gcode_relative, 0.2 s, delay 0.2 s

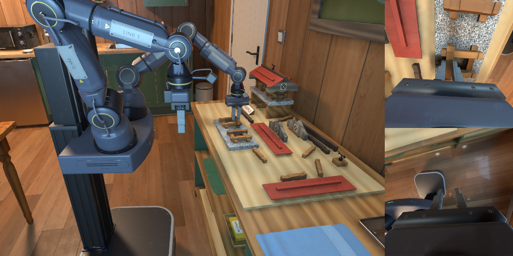R 320 -330 283, 0 0 -100, 0 -100 0, 29. L 581 198 68, 0 0 -100, -99 -14 0, 15. Base. Camera 345 -1008 610, 1 90 -44, 100 -2 -1

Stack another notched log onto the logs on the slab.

T2 G91 G1 X0.6 Y0.4 Z0.2 A0.0 B0.0 C-0.5 S29.1
